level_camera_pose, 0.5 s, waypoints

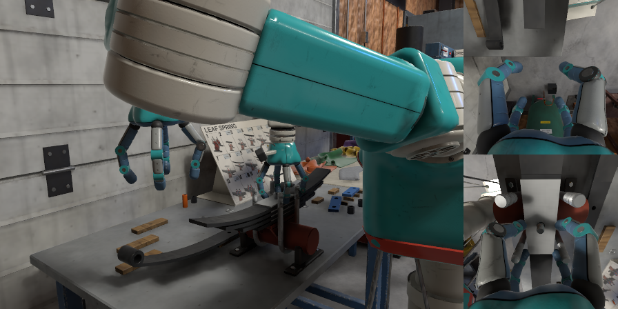R 112 241 809, -1 100 -2, -10 2 99, 62, tips 0 -38 123, 37 0 123, 0 38 123, -37 0 123. L -107 118 519, 1 100 1, 99 -1 10, 77, tips 0 45 123, 45 0 123, 0 -45 123, -45 0 123. Base. Camera 381, 0 17 98, 100 3 0
R528560452499600498490502599062t500500500i500500500m500500500r500500500 L473529380501600501599499510077t500500500i500500500m500500500r500500500 B500500500

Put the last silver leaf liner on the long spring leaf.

R528561452499600498490502599066t500498500i503500500m500502500r498500500 L473530380501600501599499510080t500502500i502500500m500498500r498500500
